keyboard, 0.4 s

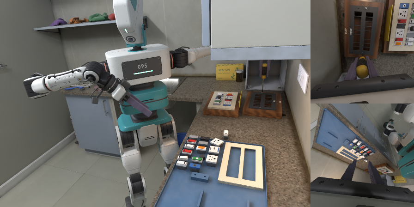R -77 382 827, 64 74 18, -27 0 96, 46. L 676 489 1438, 1 100 -1, -97 1 23, 29. Base. Camera 666, -4 39 92, 99 11 0

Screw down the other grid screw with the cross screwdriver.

L> a1 e51 x29
